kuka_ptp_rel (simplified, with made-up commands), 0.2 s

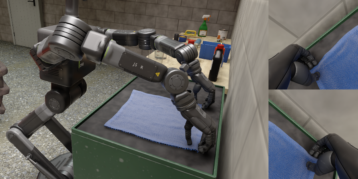R joints -53 142 34 70 113 -38 24, 647 -358 16, -4 0 -100, 100 -4 -4, 19, tips 15 29 125, 21 62 126, 4 63 126, -12 64 122, -28 65 110. L joints 101 -7 -96 43 75 -64 46, 660 -84 16, -3 0 -100, -99 16 3, 18, tips 15 -30 125, 21 -63 126, 4 -63 126, -12 -64 122, -28 -65 110. Torso joints 256. Camera 581 -944 438, -22 88 -42, 96 27 7

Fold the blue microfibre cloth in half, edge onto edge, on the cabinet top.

R: PTP_REL {A1 0.46, A2 -0.21, A3 -0.36, A4 0.78, A5 -0.35, A6 0.19, A7 0.50}
R: GRIP(9.0)
R: SET_thumb({thumb_x 0.0, thumb_y 2.4, thumb_z 0.0})
R: SET_index({index_x 0.0, index_y -3.3, index_z 0.1})
R: SET_middle({middle_x 0.0, middle_y -2.6, middle_z 0.1})
R: SET_ring({ring_x 0.0, ring_y -3.7, ring_z 0.0})
R: SET_little({little_x -0.1, little_y -3.0, little_z 0.0})
L: PTP_REL {A1 0.16, A2 0.81, A3 -0.12, A4 1.79, A5 -0.30, A6 -0.21, A7 1.04}
L: GRIP(8.7)
L: SET_thumb({thumb_x 0.0, thumb_y -2.6, thumb_z 0.0})
L: SET_index({index_x 0.0, index_y 3.1, index_z 0.1})
L: SET_middle({middle_x 0.0, middle_y 2.6, middle_z 0.1})
L: SET_ring({ring_x 0.0, ring_y 2.7, ring_z 0.0})
L: SET_little({little_x -0.1, little_y 3.0, little_z 0.0})
